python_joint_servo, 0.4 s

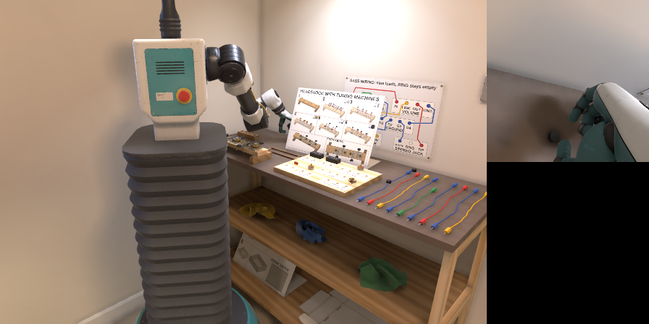R joints 37 20 58 -19 -84 71, 539 -509 44, 0 1 -100, 14 -99 -1, 14, tips 17 26 106, 17 68 107, 6 43 74, -10 40 66, -22 39 59. Torso joints 394. Base. Camera -1119 -124 510, 93 -8 -35, -9 -100 -2
arm.servo_j([0.649, 0.346, 1.016, -0.331, -1.464, 1.248])
arm.gripper.move(0.014)
arm.move_thumb(0.017, 0.026, 0.106)
arm.move_index(0.017, 0.068, 0.107)
arm.move_middle(0.006, 0.043, 0.074)
arm.move_ring(-0.010, 0.040, 0.066)
arm.move_little(-0.022, 0.039, 0.059)
torso.move(0.394)
base.move(0.000, 0.000, 0.000)

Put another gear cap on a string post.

arm.servo_j([0.666, 0.340, 0.943, -0.354, -1.430, 1.305])
arm.gripper.move(0.015)
arm.move_thumb(0.017, 0.027, 0.106)
arm.move_index(0.018, 0.067, 0.108)
arm.move_ring(-0.010, 0.040, 0.065)
